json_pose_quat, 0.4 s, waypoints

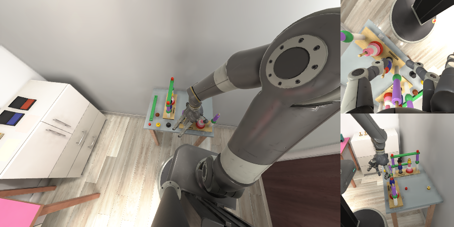R 342 133 170, -8 -11 -99, -79 62 0, 46, tips 0 -36 176, 30 124 157, 0 34 178, -30 124 157. Camera 2 177 870, 45 15 -88, 31 -95 0
{"arm": {"position": [0.342, 0.133, 0.170], "rotation": [0.058, 0.438, -0.897, 0.031], "gripper": 0.046, "thumb": [0.000, -0.036, 0.176], "index": [0.030, 0.124, 0.157], "middle": [0.000, 0.034, 0.178], "ring": [-0.030, 0.124, 0.157]}}

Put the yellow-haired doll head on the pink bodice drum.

{"arm": {"position": [0.292, 0.258, 0.123], "rotation": [0.063, 0.381, -0.922, 0.027], "gripper": 0.047, "index": [0.030, 0.125, 0.158], "ring": [-0.030, 0.125, 0.157]}}
